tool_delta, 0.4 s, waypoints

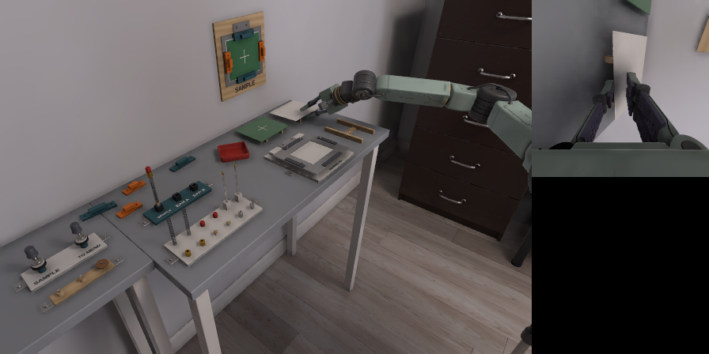R 140 533 1164, -61 57 54, -43 -82 38, 20. Base. Camera 567, -2 58 82, 100 3 0

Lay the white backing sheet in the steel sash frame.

R500545483500500500480 B500500500
